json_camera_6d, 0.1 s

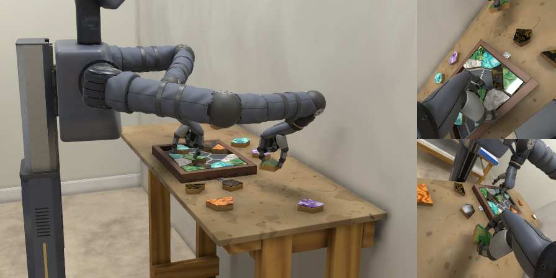R 187 67 1729, -5 95 30, -83 -21 51, 24, tips 16 19 124, 15 72 125, 6 44 65, -10 40 58, -21 40 53. L -74 44 1879, -28 93 25, -94 -22 -26, 37, tips 15 -11 124, 15 -81 126, 6 -44 65, -10 -41 58, -22 -41 52. Base. Camera 623, 1 -96 -28
{"right": {"position": [0.187, 0.067, 1.729], "rotation": [-0.550, 0.220, -0.805, -0.833, -0.205, 0.513], "gripper": 0.024, "thumb": [0.016, 0.019, 0.124], "index": [0.015, 0.072, 0.125], "middle": [0.006, 0.044, 0.065], "ring": [-0.010, 0.040, 0.058], "little": [-0.021, 0.040, 0.053]}, "left": {"position": [-0.074, 0.044, 1.879], "rotation": [0.188, 0.310, -0.932, -0.940, -0.218, -0.262], "gripper": 0.037, "thumb": [0.015, -0.011, 0.124], "index": [0.015, -0.081, 0.126], "middle": [0.006, -0.044, 0.065], "ring": [-0.010, -0.041, 0.058], "little": [-0.022, -0.041, 0.052]}, "base": [0.000, 0.000, 0.000]}

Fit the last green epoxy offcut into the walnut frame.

{"right": {"position": [0.147, 0.045, 1.781], "rotation": [-0.623, 0.204, -0.755, -0.777, -0.270, 0.569], "gripper": 0.009, "thumb": [0.016, 0.026, 0.123], "index": [0.016, 0.064, 0.124], "middle": [0.006, 0.044, 0.065], "ring": [-0.010, 0.041, 0.058], "little": [-0.021, 0.041, 0.052]}, "left": {"position": [-0.065, 0.015, 1.900], "rotation": [0.180, 0.313, -0.933, -0.947, -0.203, -0.251], "gripper": 0.043, "thumb": [0.015, -0.007, 0.124], "index": [0.015, -0.086, 0.126], "middle": [0.006, -0.044, 0.071], "ring": [-0.010, -0.040, 0.064], "little": [-0.022, -0.040, 0.055]}, "base": [0.000, 0.000, 0.000]}
